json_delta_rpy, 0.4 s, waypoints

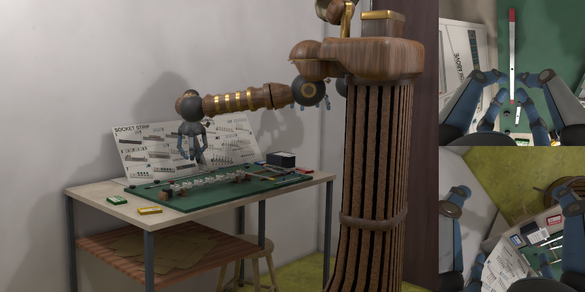R 450 -678 318, 0 0 -100, 0 100 0, 195, tips 0 -110 179, 109 0 179, 0 109 179, -109 0 179. L 750 53 119, 0 0 -100, -83 -55 0, 29, tips 0 24 179, 24 0 179, 0 -24 179, -25 0 179. Base. Camera -611 1918 573, 53 -83 -17, -84 -54 0

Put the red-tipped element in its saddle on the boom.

{"right": {"position": {"x": 0.4, "y": -0.1, "z": 0.2}, "rotation": {"roll": -0.1, "pitch": -0.1, "yaw": 0.0}}, "left": {"position": {"x": -0.7, "y": 1.5, "z": -80.6}, "rotation": {"roll": 0.0, "pitch": -0.2, "yaw": -0.1}, "thumb": {"thumb_x": 0.0, "thumb_y": -1.4, "thumb_z": 0.0}, "index": {"index_x": -1.3, "index_y": 0.0, "index_z": 0.1}, "middle": {"middle_x": 0.0, "middle_y": 0.8, "middle_z": 0.1}, "ring": {"ring_x": 1.3, "ring_y": 0.0, "ring_z": 0.1}}, "base": {"forward": 0.0, "left": -0.1, "turn_left": 0.0}}
